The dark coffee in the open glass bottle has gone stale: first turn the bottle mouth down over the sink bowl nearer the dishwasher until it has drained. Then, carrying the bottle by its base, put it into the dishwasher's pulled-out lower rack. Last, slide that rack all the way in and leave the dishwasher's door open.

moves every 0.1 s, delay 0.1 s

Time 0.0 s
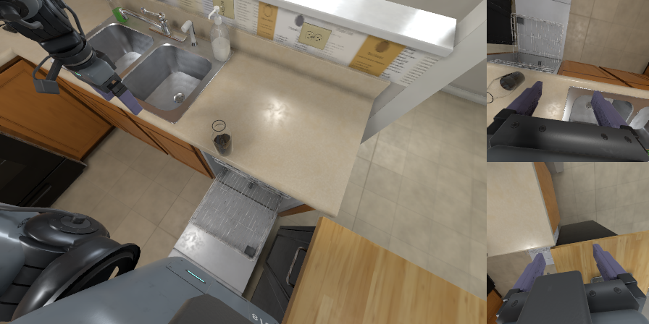C568 R627570276500600500588500452094e564502233 L415593332500600500412500548094e376508269

hold
B496503497
B488512488
B477523477
B467531467
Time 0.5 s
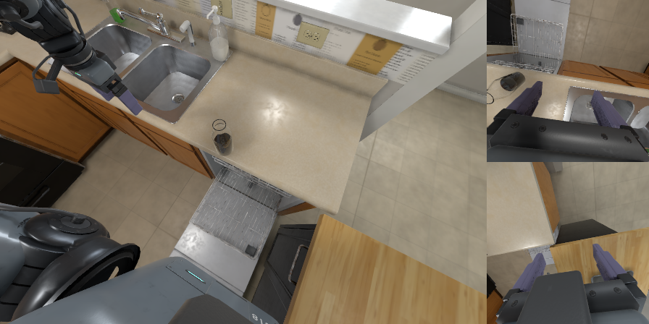C568 R627569276500600500588500452094e565503234 L415593332500600500412500548094e376508268

B462536462
B462537462
B466534466
B473526473
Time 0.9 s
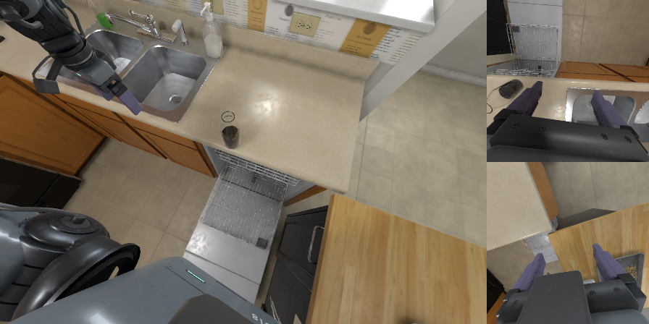C568 R627570276500600500588500452094e566502235 L415593332500600500412500548094e378508269

B484516483
hold
hold
hold
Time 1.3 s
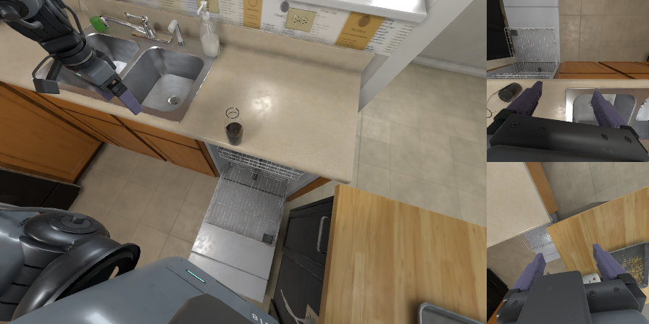C568 R627570276500600500588500452094e563502233 L415593332500600500412500548094e376508269

hold
hold
hold
L501500501501503500500
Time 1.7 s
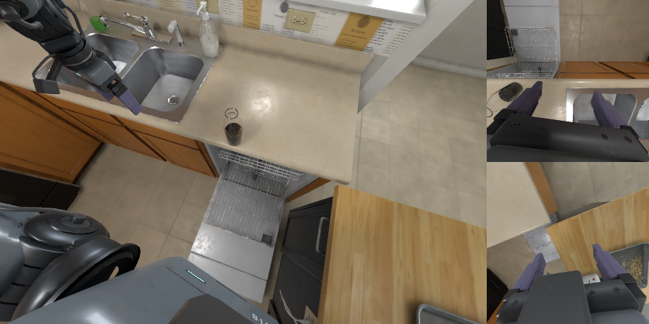C568 R627570276500600500588500452094e564502233 L415593332500600500412500548094e376508269

L502501502503508499500
L503502504506515498500
L503502505510521499500
L503502506512526500500
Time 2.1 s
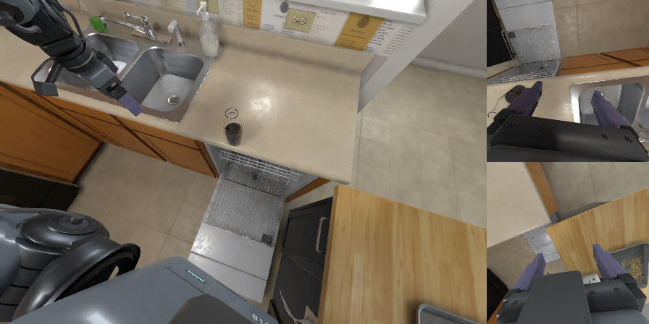C568 R627570276500600500588500452094e564502233 L416594334502600507422498562094e374509267

L503501507514530500500
L503501508516531501500
L503501508516531503500e486509480
L503500508516530504500e488509480
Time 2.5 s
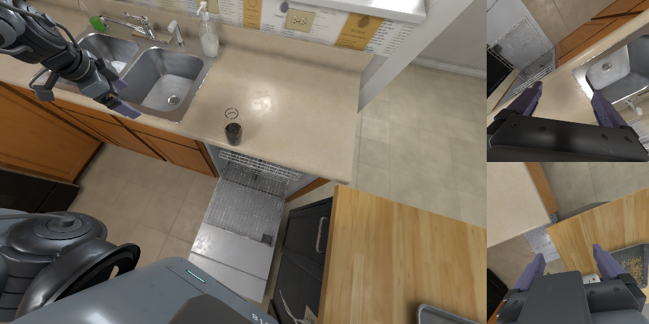C568 R627570276500600500588500452094e564502233 L417594337509596527457479588094e367514260

L503500508517530504500e487512479
L503501507517531505500
L504501506517530506500
L506501506518530506500
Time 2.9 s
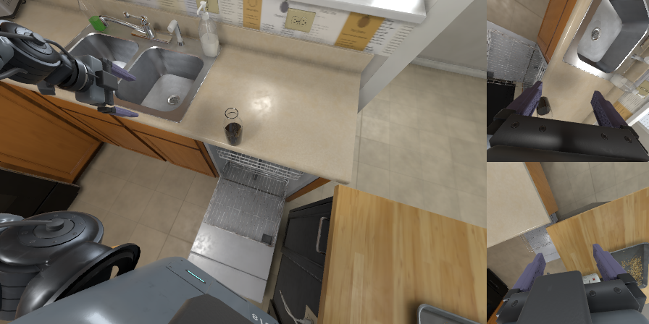C568 R627569276500600500588500452094e564502233 L418594340519588544503454589094e361518252

L507501505519530506500
L509502504519530507500
L510503503520530507500
L512504502520530507500
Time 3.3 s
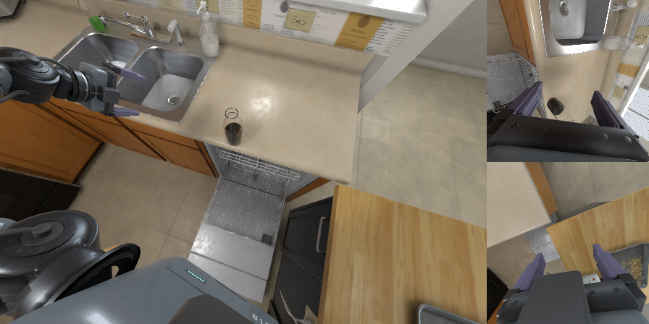C568 R627569276500600500588500452094e564502233 L422595342534576556545435561094e356525244

L513504501521529507500
L515505500521529507500
L516506499522529507500
L518508498523529507500
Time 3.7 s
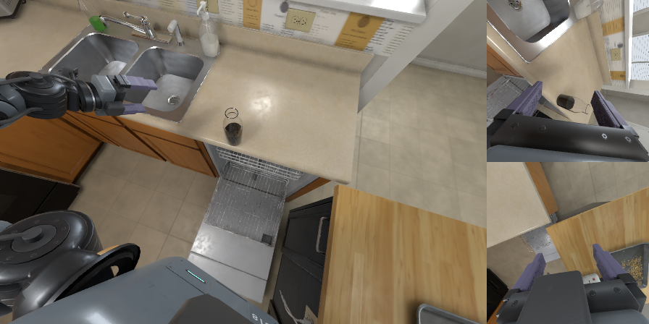C568 R627569276500600500588500452094e564502233 L429597343553562558570429512094e353532240

L521509497523528506500
L524511495523527506500
L525512493523526507500
L527514492523525507500
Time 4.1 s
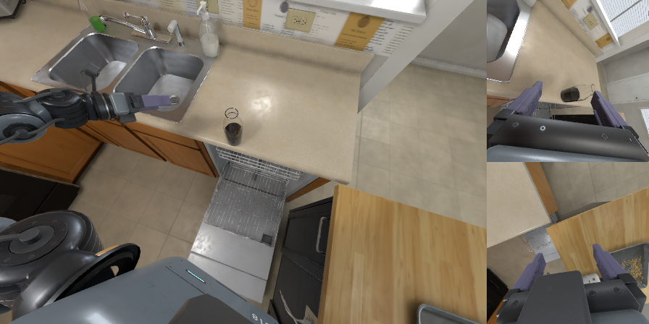C568 R627569276500600500588500452094e564502233 L438602341571548551569442457094e351538245

L530516490524524506500
L534519488525524506500
L536520487524523507500
L534519488522520506500
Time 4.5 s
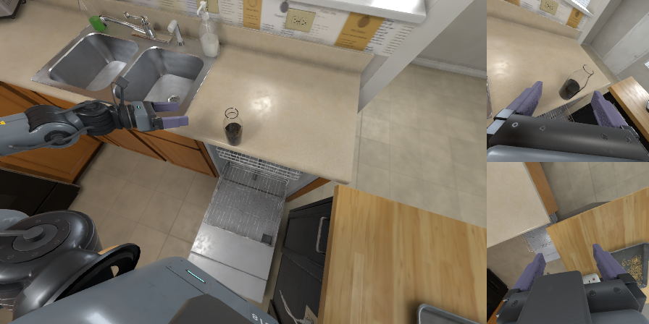C568 R627569276500600500588500452094e564502233 L452609336584540538550472418094e351544256

L530518489519517505500
L522513491514512504500
L513508494508506503500
L506503497503503501500
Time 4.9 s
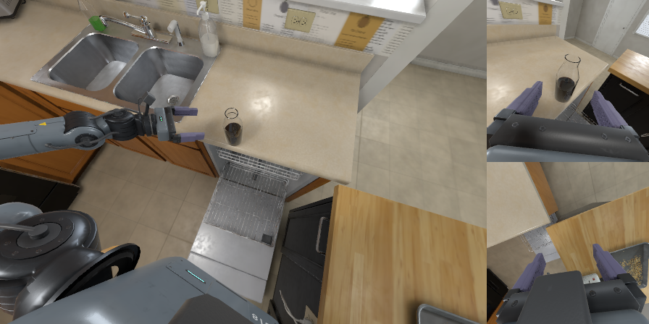C568 R627569276500600500588500452094e564502233 L464616332588537528531498405094e352551268

L502501500501501500500
L500500501
hold
hold
L502504501
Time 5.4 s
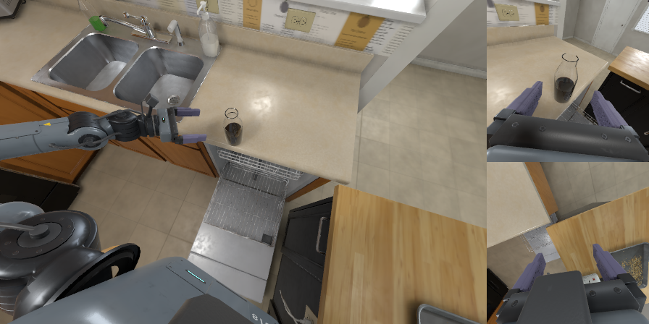C568 R627569276500600500588500452094e564502233 L465617331589537528530500404094e352552270

L506510502
L512519504
L517527506
L521535508
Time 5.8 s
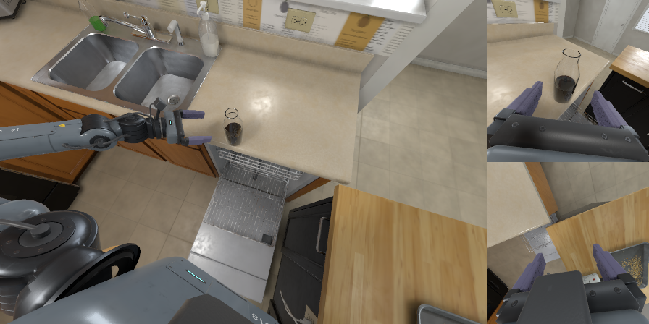C568 R627569276500600500588500452094e564502233 L469623333589537528530500404094e354556274

L524540509
L525538509
L524533508
L522527507499500501500
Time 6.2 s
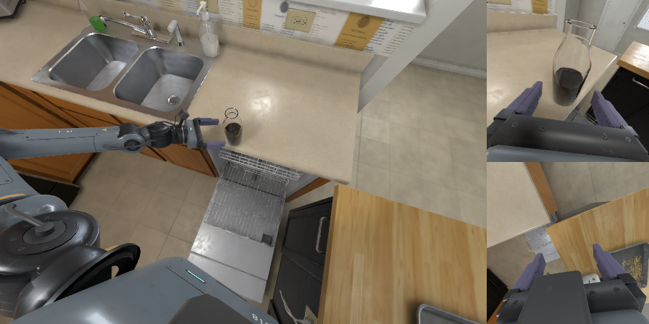C568 R627569276500600500588500452094e563502233 L480640337589537527529500404094e360571287

L521520507
L521515507
L520512506
L517510505
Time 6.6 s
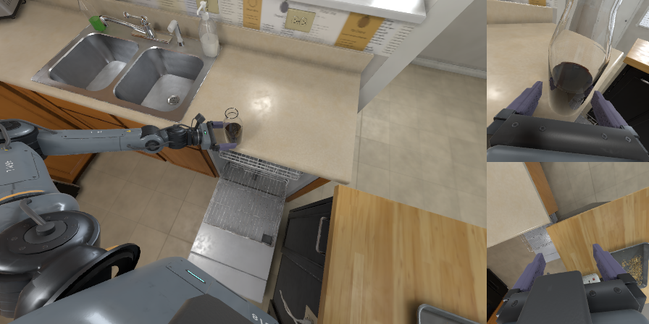C568 R627569276500600500588500452094e564502233 L489648340589538527529499404094e367582294

L514508505
L509505504
L505503502
hold
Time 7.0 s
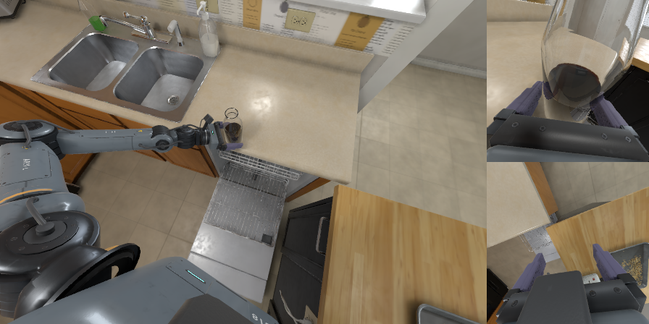C568 R627569276500600500588500452094e564502233 L495651342589538527529500404094e372587297

L501501500
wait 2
L500500500500500500460
L500500500500500500460
L500500500500500500460
hold
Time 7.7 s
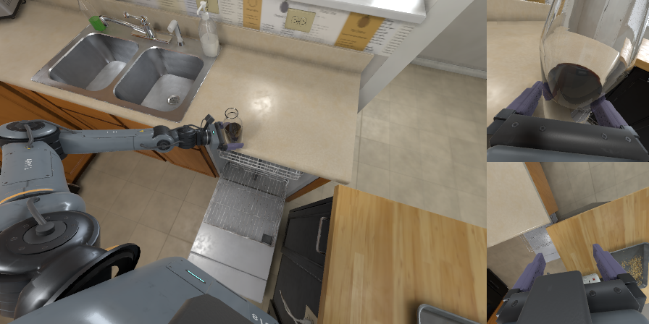C568 R627569276500600500588500452094e564502233 L495652342589538527529500404094e372588298

L500500500500500500460
L500500500500500500460
L500499500500500500490
R502497497501500499500 L499495500500500500490
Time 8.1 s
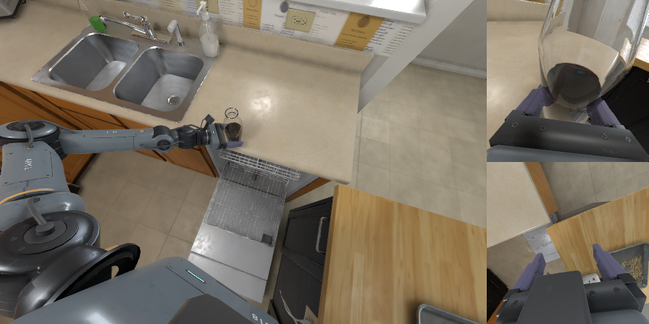C568 R627569276500600500588500452094e564502233 L495652342589538527529500404077e372588298

R505494492502501498500e495493495 L498490501500499500490
R510490486503502498500e494489489 L496481505500498499500
R515486480505503497500e494489489 L493476511500496498500
R518481475505503496500e495490488 L486475522499492497500
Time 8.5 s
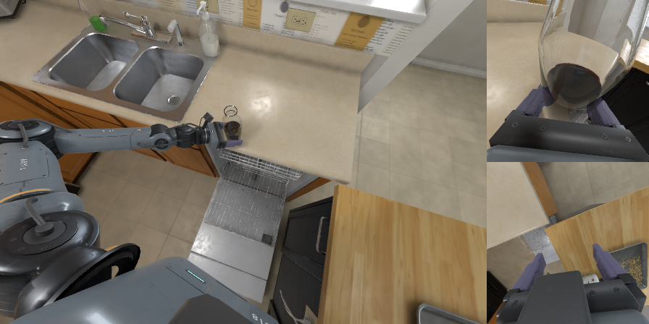C568 R630567272502600503587499451094e562500230 L494648342588538528531499405077e371586297

R520479472505503496500 L480477532497488495500
R521478470505504497500 L474482543496484494500
R521478470505504497500 L470487550495482494500
R521478471504503497500 L469489552495481494500
